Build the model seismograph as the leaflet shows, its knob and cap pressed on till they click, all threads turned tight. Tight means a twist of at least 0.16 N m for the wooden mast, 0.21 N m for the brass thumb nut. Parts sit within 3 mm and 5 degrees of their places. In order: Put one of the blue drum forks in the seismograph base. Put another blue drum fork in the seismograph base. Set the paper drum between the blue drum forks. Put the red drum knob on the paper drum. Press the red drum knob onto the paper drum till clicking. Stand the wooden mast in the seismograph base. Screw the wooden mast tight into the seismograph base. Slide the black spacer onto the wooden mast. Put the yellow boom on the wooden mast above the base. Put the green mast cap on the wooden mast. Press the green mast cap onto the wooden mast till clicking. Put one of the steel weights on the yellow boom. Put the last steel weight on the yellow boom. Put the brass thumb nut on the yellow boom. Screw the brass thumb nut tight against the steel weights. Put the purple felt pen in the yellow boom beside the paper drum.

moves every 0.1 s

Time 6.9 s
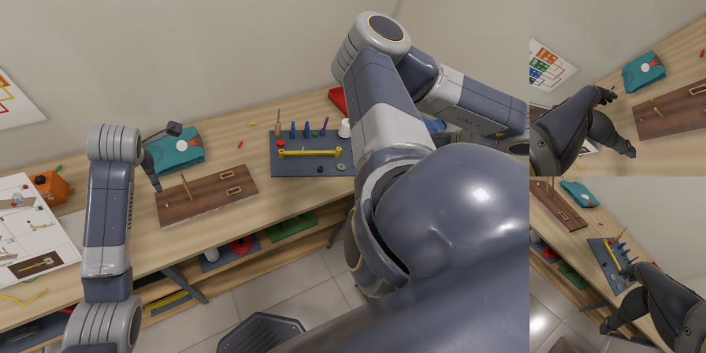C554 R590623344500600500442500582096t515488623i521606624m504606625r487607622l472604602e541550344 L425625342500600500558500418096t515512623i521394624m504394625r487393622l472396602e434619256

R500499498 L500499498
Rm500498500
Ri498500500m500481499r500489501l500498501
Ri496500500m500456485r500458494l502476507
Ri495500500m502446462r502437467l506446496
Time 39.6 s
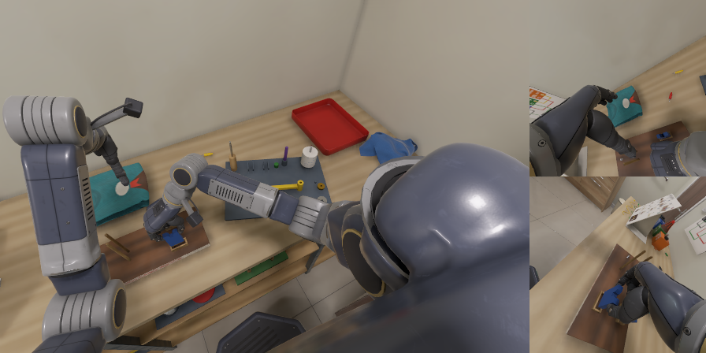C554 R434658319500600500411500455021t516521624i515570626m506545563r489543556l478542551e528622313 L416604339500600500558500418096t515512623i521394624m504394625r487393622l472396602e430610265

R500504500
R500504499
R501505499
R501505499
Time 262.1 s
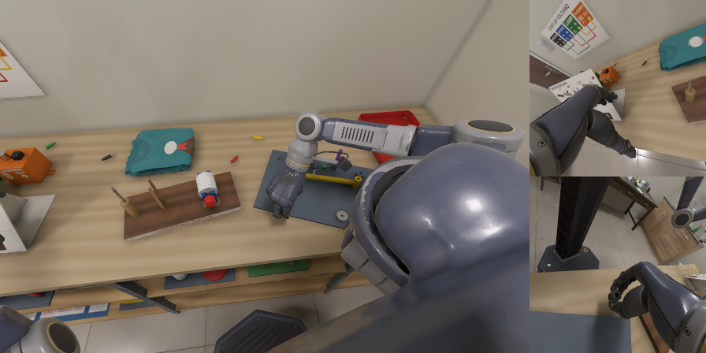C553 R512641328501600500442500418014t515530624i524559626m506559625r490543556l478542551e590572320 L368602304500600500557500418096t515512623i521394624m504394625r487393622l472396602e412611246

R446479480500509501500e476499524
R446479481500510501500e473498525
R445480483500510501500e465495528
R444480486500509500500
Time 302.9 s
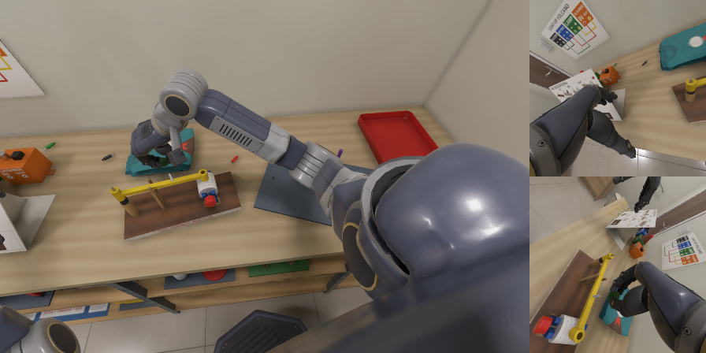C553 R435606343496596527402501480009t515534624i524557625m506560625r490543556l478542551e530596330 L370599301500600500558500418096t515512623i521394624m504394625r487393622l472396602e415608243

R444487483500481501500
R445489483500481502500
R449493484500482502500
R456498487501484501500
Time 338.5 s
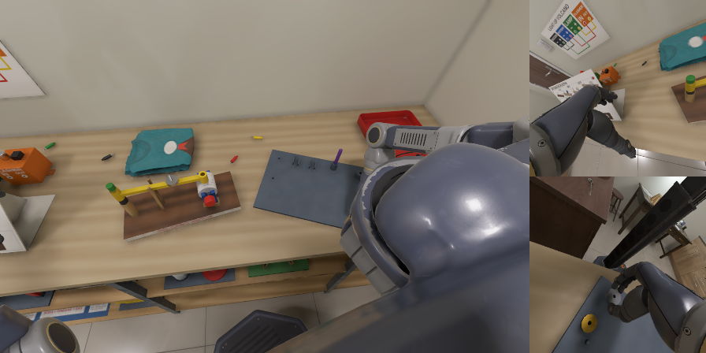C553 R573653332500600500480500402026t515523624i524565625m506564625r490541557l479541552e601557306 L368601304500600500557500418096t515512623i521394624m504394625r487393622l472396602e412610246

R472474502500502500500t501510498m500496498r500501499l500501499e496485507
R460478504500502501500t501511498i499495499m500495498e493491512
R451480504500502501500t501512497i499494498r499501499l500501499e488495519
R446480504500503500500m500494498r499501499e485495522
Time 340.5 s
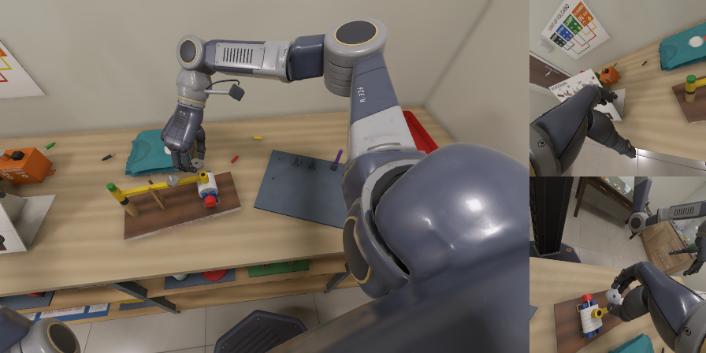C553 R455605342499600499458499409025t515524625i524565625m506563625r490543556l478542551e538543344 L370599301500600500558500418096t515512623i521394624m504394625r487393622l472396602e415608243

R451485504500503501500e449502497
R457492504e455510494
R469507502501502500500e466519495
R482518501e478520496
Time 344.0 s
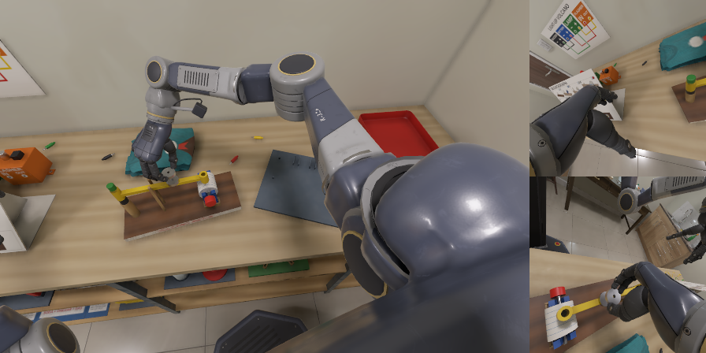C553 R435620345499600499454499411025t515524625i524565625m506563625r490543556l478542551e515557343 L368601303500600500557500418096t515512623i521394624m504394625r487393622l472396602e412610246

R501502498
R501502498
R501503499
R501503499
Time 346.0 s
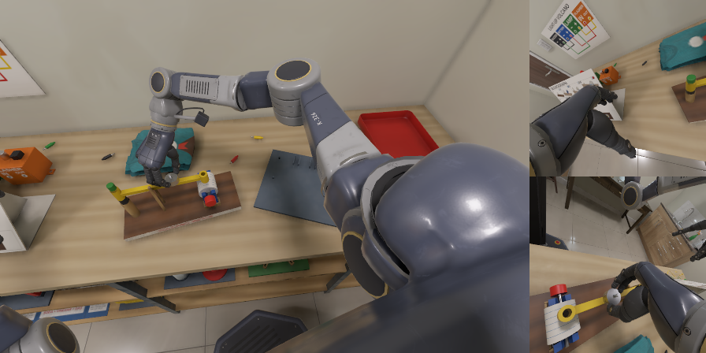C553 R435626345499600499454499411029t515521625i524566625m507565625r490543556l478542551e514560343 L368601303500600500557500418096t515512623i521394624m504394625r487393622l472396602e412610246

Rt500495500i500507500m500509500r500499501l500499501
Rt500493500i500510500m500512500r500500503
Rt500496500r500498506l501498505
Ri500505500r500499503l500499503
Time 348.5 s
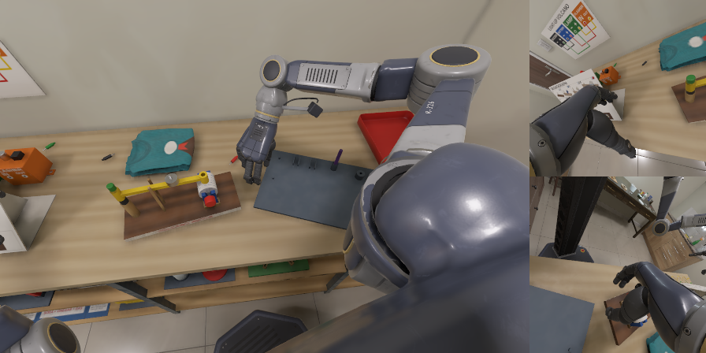C553 R503617343498600500455499411048t515515625i524578625m507578625r490540566l479539560e577548333 L370599301500600500558500418096t515512623i521394624m504394625r487393622l472396602e415608244

R561510499e535500475
R561510499e533501473
R561511499e529503473
R561511499e525500473
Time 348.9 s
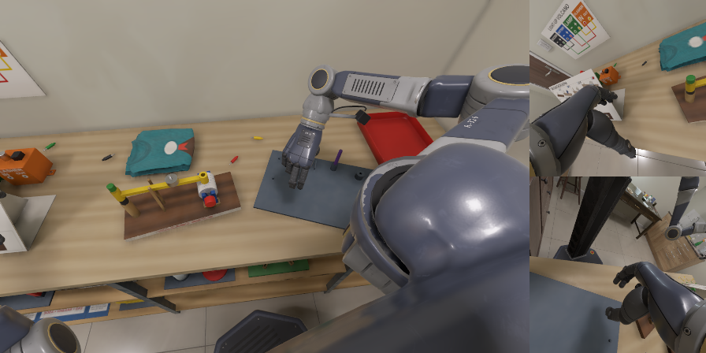C553 R530622344498600500455499411048t515515625i524578625m507578625r490540566l479539560e593549321 L370599301500600500558500418096t515512623i521394624m504394625r487393622l472396602e415608243

R561511499e520500476
R561510500500499498500e518502476
R560510499e515503478
R560511499e512503481
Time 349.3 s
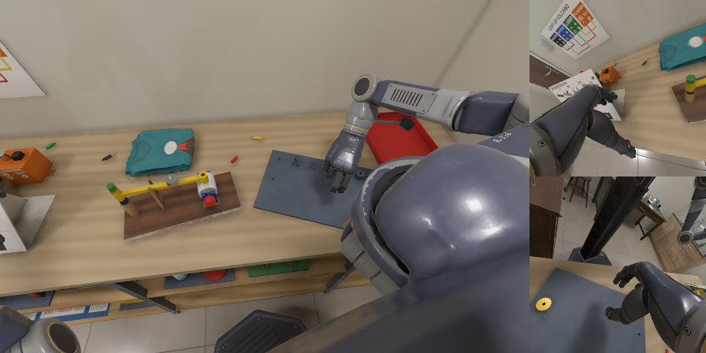C553 R557627344499600500456499410048t515515625i524578625m507578625r490540566l479539560e602549309 L370599301500600500558500418096t515512623i521394624m504394625r487393622l472396602e415608244

R558511499e509501484
R552513499e506504489
R542517499e503509495
R527523499e500513501 Le500499501
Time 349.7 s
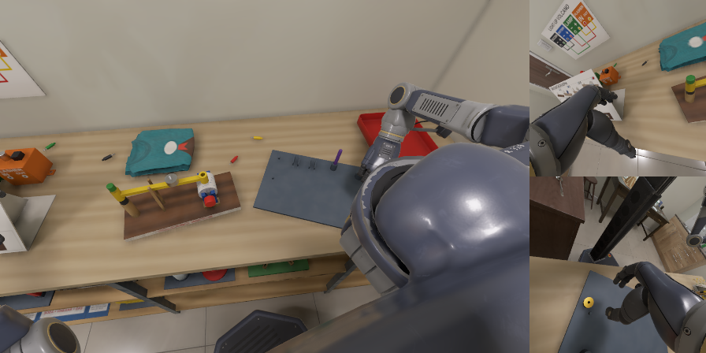C553 R580634344499600500456499410048t515515625i524578625m507578625r490540566l479539560e605552304 L370599301500600500558500418096t515512623i521394624m504394625r487393622l472396602e415608244

R514525499e498513503
R506519499e498512503
R501512499e498508503
R499507499
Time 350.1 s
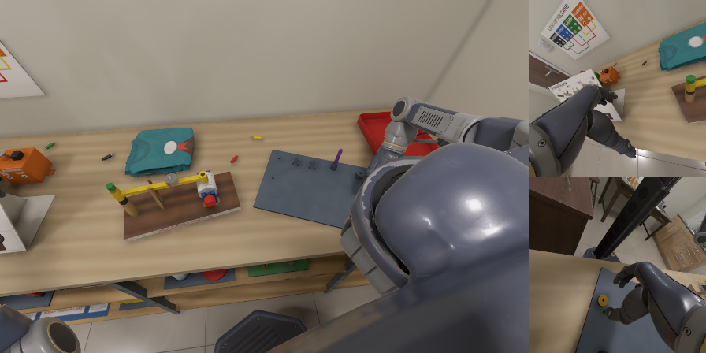C553 R582646345500600500455499410048t515515625i524578625m507578625r490540566l479539560e602560306 L368601304500600500557500418096t515512623i521394624m504394625r487393622l472396602e412610246

R500504499
hold
hold
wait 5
R499499499
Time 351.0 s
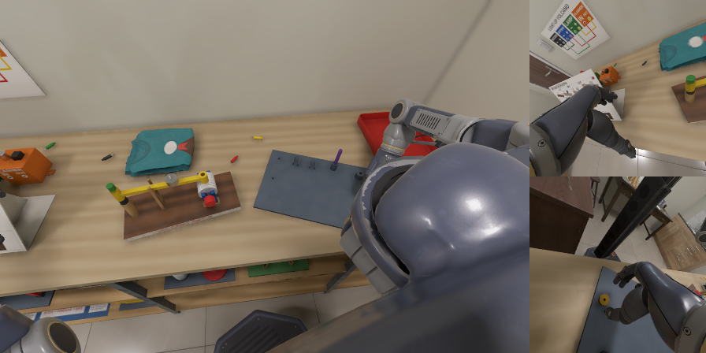C553 R582647346500600500455500410048t515515625i524578625m507578625r490540566l479539560e601561306 L368602304500600500557500418096t515512623i521394624m504394625r487393622l472396602e412611246

hold
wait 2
R499505498t500502500m500499500
R498512498t501507499i499497500m499497499r500500499l500501499
R498517499t500503500i500497500m500497500r500500501l500501500
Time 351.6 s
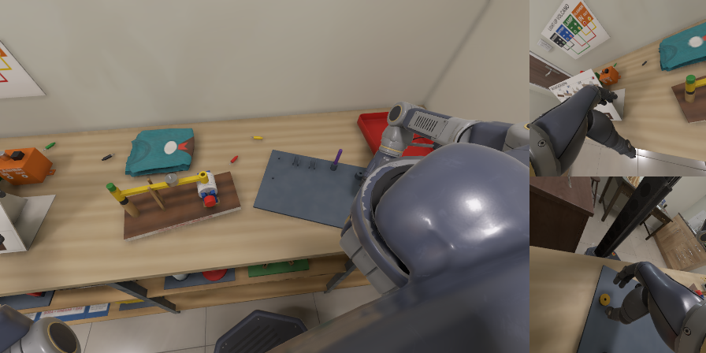C553 R582650345500600500456500410045t515518625i524577625m506577625r490540566l479539559e601562307 L368602304500600500557500418096t515512623i521394624m504394625r487393622l472396602e412611246

R499520499t500503500i500498500m500498500r500499500
R500519499t500499500r500500501
R500516499t500499500l500499500e496508504
R499512499e496505505
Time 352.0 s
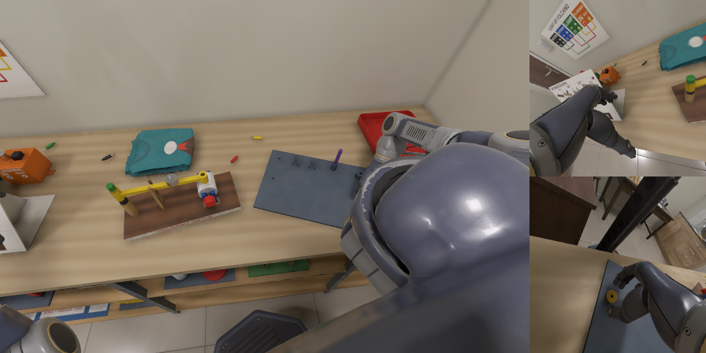C553 R582658346500600500455500410041t515519624i524575625m506575625r490540566l479539560e599568308 L368602304500600500557500418096t515512623i521394624m504394625r487393622l472396602e412611246

R499508498
hold
R500500499
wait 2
Rt500505500i500495500m500495500
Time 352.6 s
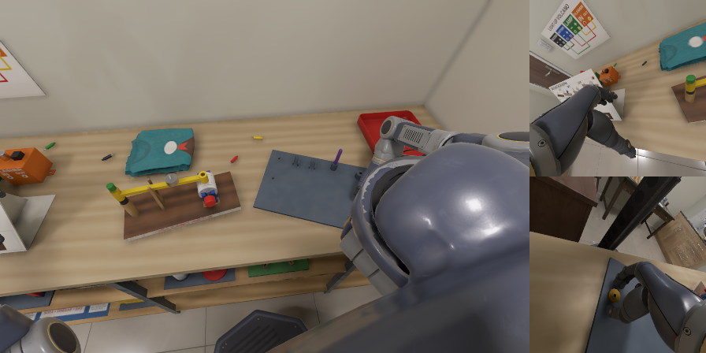C553 R582661346500600500455500410042t515519624i524575625m506575625r490540567l478539560e599569309 L368602304500600500557500418096t515512623i521394624m504394625r487393622l472396602e412611246

hold
Rt500505500i500495500m500495500
Rt500505500i500495500m500495500
Rt500505500i500495500m500495500
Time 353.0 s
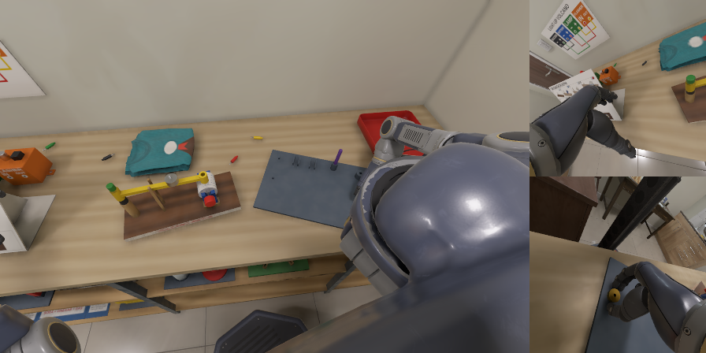C553 R582661346500600500455500410031t515523625i524569625m506569625r490540567l478539560e599569309 L368602304500600500557500418096t515512623i521394624m504394625r487393622l472396602e412611246

Rt500505500i500495500m500495500
Rt500505500i500495500m500495500
Rt500506500i500495500m500495500
Rt500501500i499500500m500495500
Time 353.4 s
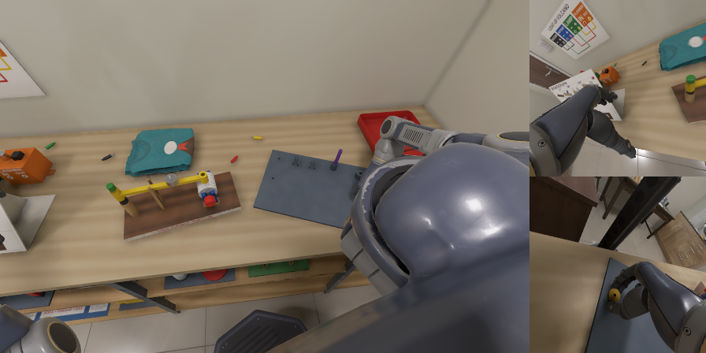C553 R582660346500600500455500410022t515526625i524564626m506563625r490540567l478539560e599569309 L368602304500600500557500418096t515512623i521394624m504394625r487393622l472396602e412611246

Rt500505498i499498499m500499499r500500499
Rt501511497i499495498m500497498r500500498l501501499
Rt501514496i500494498m500496498r500500497l501500497
Rr500500497l501500497
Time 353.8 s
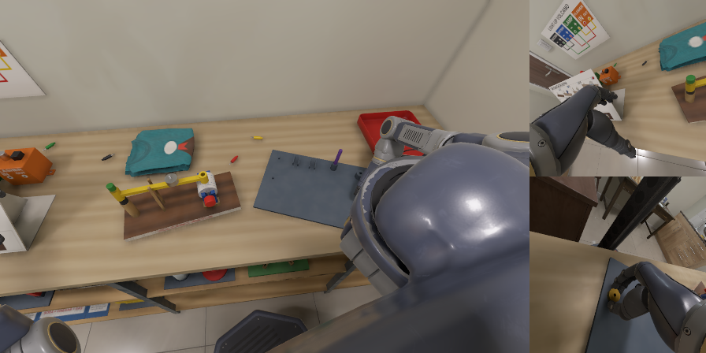C553 R582661346500600500455500410020t515528624i524564625m507562625r490540565l479539558e599569309 L368602304500600500557500418096t515512623i521394624m504394625r487393622l472396602e412610246

Rr500500497l501500497
Rr500500497
Rm499495498r500500497l500500498
hold
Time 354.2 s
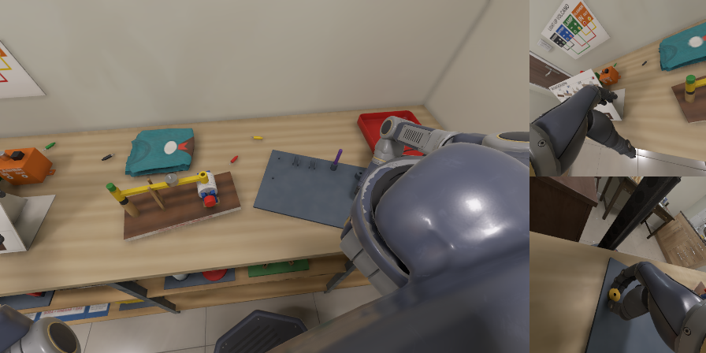C553 R582661346500600500455500410020t515528624i524564625m506562625r490540561l479539555e599569309 L368602304500600500557500418096t515512623i521394624m504394625r487393622l472396602e412611246

R500495499r500500497l500500498
R499488499
R495480499i498493498r500501498l500501498
R489474498
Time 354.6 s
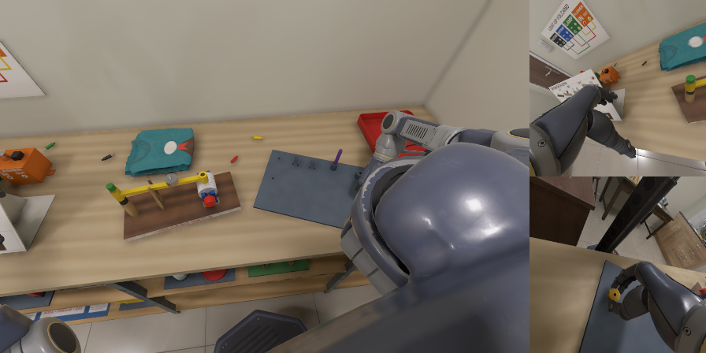C553 R580655346500600500455500410020t515529624i524564625m506562625r490540558l479540552e600566308 L368601304500600500557500418096t515512623i521394624m504394625r487393622l472396602e412610246

R477473498500499500500e502484500
R463477499500498500500r499501499l500501499e497486508
R453480499500498500500e494489512
R446481499500498500500e491494515
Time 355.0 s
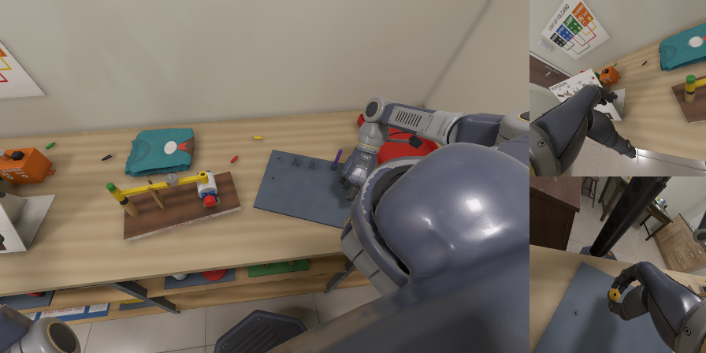C553 R563645346500600500458500409020t515529624i523564625m506562625r490541557l478541551e599560310 L368602304500600500557500418096t515512623i521394624m504394625r487393622l472396602e412610246

R442480499500498501500r500501499l500501499e487495520
R442480499500498501500e484495523
R442480498500498501500t500512497m500495498r500502499e480497526
R441480499500497501500e478497526
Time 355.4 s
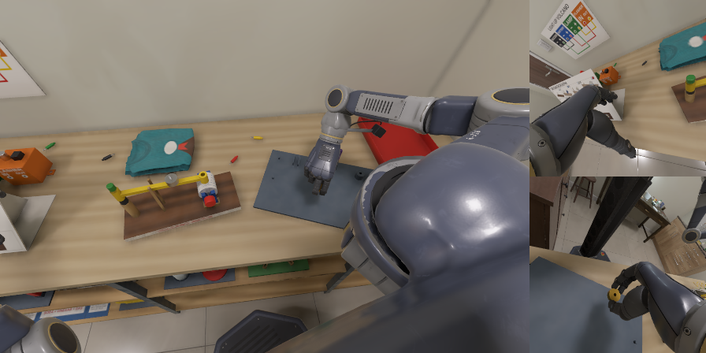C553 R539633344500600500462500408020t515529624i523564625m506562625r490543556l478542551e595555318 L370599301500600500558500418096t515512623i521394624m504394625r487393622l472396602e415608244

R441480499500497501500t500511497e474496528
R442480498500498501500e471497527
R442480498500498501500t501512497e467497528
R442480499500498501500t501511497e463498527
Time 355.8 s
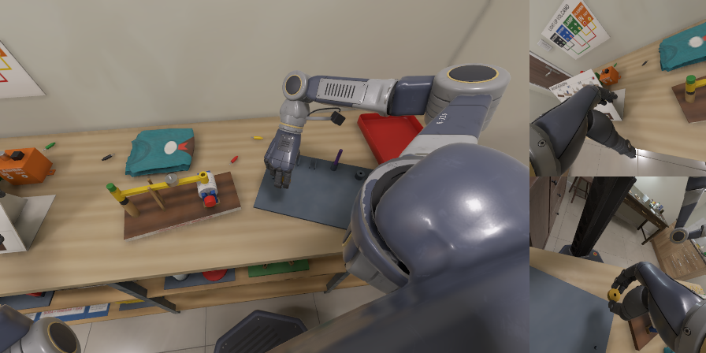C553 R512625344499600499466499406020t515529624i523564625m506562625r490543556l478542551e582553330 L370599301500600500558500418096t515512623i521394624m504394625r487393622l472396602e415607244

R442480499500498500500e459498525
R442480499501498500500e456496523
R441480499501497501500e453496520
R442480499500497501500e449494517
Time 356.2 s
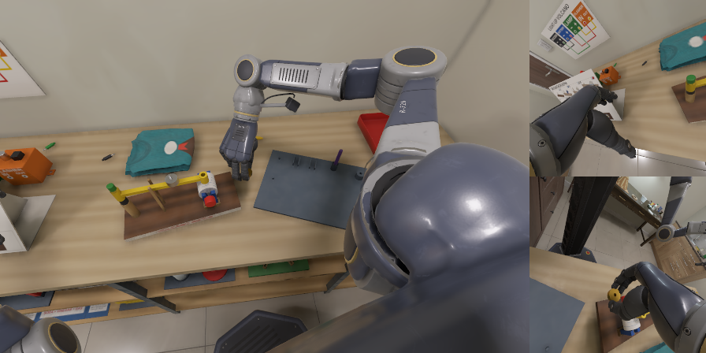C553 R486616343499600500469499405020t515528624i523564625m506562625r490543556l478542551e563551340 L370599301500600500558500418096t515512623i521394624m504394625r487393622l472396602e415608243

R442480498500498501500t501512497e448495513
R442480498500498501500t501513497i499492498m500494498e445496509
R443481499500498501500t501515496m500493497e442497505
R443481499501498501500t501516496i499491498e440496500
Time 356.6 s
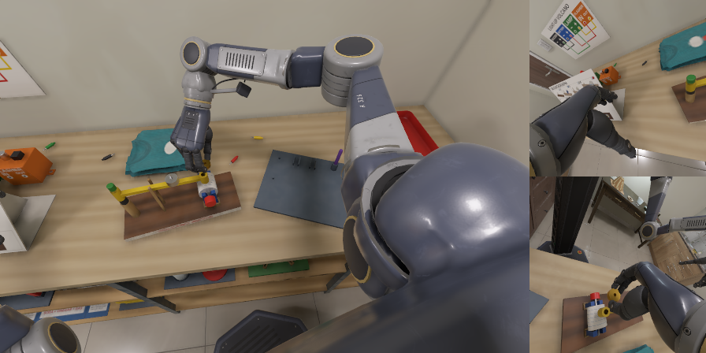C553 R460607343499600499472499404019t515529624i523564625m506562625r490543556l478542551e538549344 L370599301500600500558500418096t515512623i521394624m504394625r487393622l472396602e415608243

R445483498501498501500t501511497i500494498m500496498e440497495
R450488498501498501500t501512497i499493498m500495498e441500491
R461499499500498501500t501514497i499492498m500494498e451503488
R474513499t501516496e465509489
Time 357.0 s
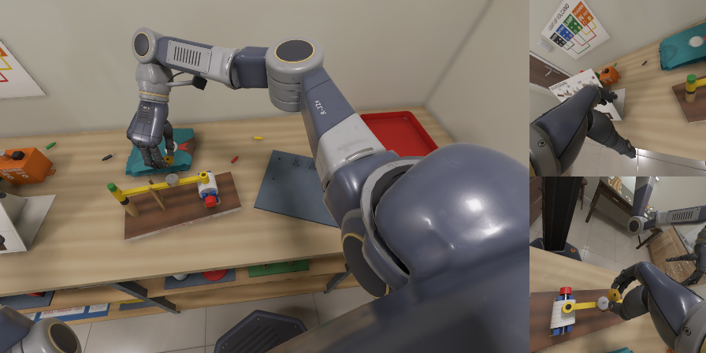C553 R440605343498600498475498403019t515529624i524563625m507562625r490543556l478542551e515548340 L371599301500600500558500418096t515512623i521394624m504394625r487393622l472396602e416608243

R486519500501500500500t501513497e479513492
R496517500t501511497i499493498m499495498
R501511499
R501506499
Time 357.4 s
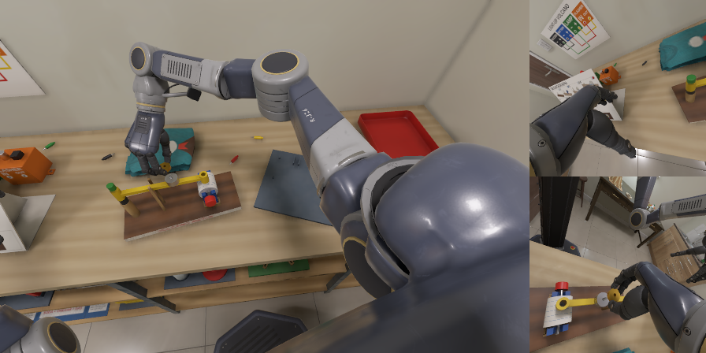C553 R435614345499600499475499403019t515528624i524563626m506562625r490543556l478542551e507555340 L368601303500600500557500418096t515512623i521394624m504394625r487393622l472396602e413610246

R501503499i499494498
hold
hold
hold
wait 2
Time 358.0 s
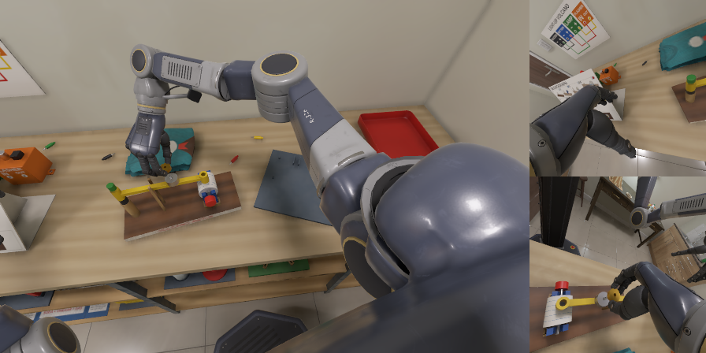C553 R435615345498600499475499403019t515528624i524564625m506562625r490543556l478542551e507556340 L368601303500600500557500418096t515512623i521394624m504394625r487393622l472396602e413610246

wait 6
R502500499
R503500499
hold
hold
hold
R501500498
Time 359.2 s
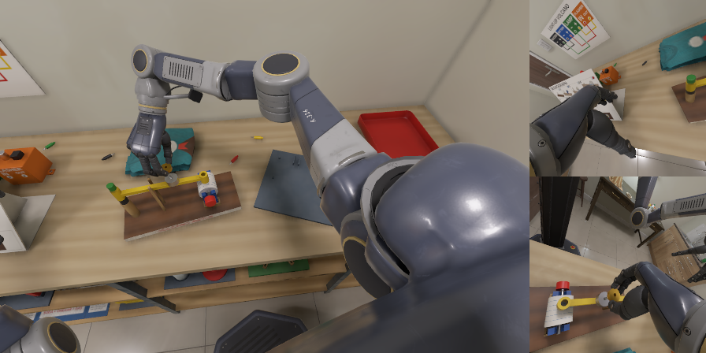C553 R435615346498600499475499403019t515528624i524564625m506562625r490543556l478542551e508556340 L368601303500600500557500418096t515512623i521394624m504394625r487393622l472396602e413610246

R501503498
R501505499
R501505499
R501504499
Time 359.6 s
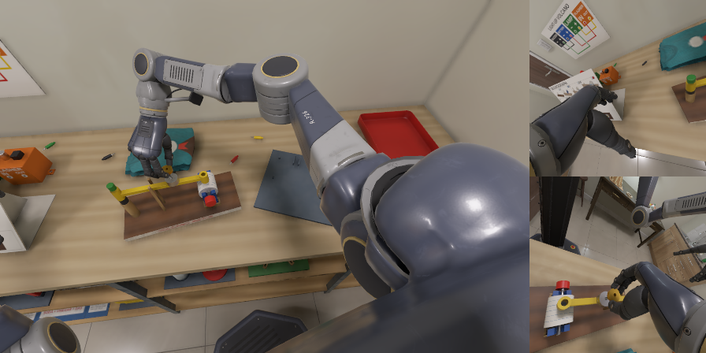C553 R435617345498600499475499403019t515528624i524564625m506562625r490543556l478542551e508557340 L368601303500600500557500418096t515512623i521394624m504394625r487393622l472396602e413610246

R501504499
R501505498
R501505498
R502503499
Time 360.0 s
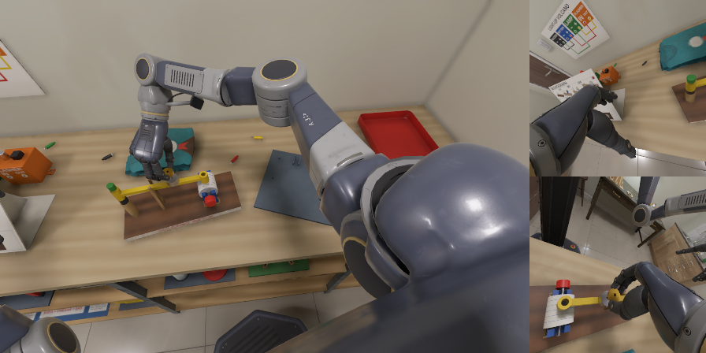C553 R435620345498600499475499403019t515528624i524564625m506562625r490543556l478542551e507558340 L368601303500600500557500418096t515512623i521394624m504394625r487393622l472396602e413610246

R501502499t502511497i498493498
R501502499
R501502499
R501502499
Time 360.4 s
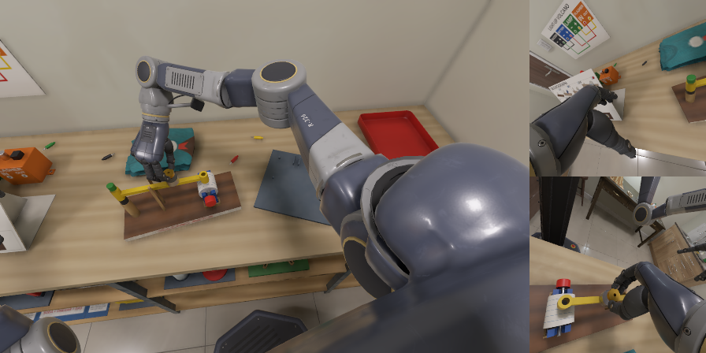C553 R435621345498600499475499403020t515528624i523564625m506562625r490543556l478542551e507559340 L368601303500600500557500418096t515512623i521394624m504394625r487393622l472396602e413610246

R501503499
R502503499
R502503499
R501503499
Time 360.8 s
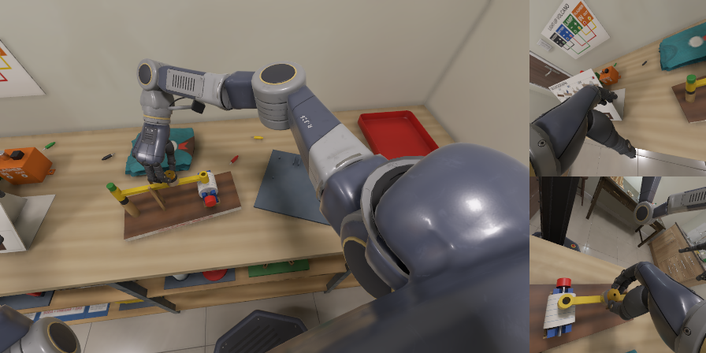C553 R435622345498600499475499403020t515528624i523564625m506562625r490543556l478542551e507560340 L368601303500600500557500418096t515512623i521394624m504394625r487393622l472396602e413610246

R501502499
hold
Rt500511497m500497498
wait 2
Rt500510498i500495499
Rt499501501i499506502m500494497
Rt500487502i499522503m499485480r500499502l500499501
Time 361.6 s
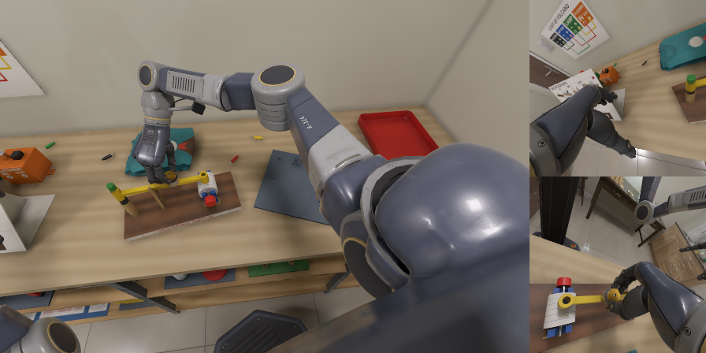C553 R435623345498600499475499403021t515527625i523565626m506562624r490543556l478542551e507561340 L368601303500600500557500418096t515512623i521394624m504394625r487393622l472396602e413610246

Rt500472501i497530501m499482463r500499504l500500503
R502500499t500468498i496533496m502485460r500497506l501498507
Rt502477497i495521495m501498474r500498507l501499504
Rt501485497i495511497m501500487l500499502
